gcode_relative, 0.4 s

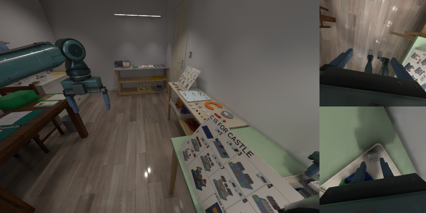R 239 -751 65, 0 0 -100, -42 -91 0, 40. L 533 184 345, 0 0 -100, 0 -100 0, 110. Base. Camera 118 -17 571, 85 -16 -51, -19 -98 0

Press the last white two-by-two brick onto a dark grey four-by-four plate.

T1 G91 G1 X0.4 Y-0.4 Z-11.7 A0.0 B0.0 C-0.3 S40.5
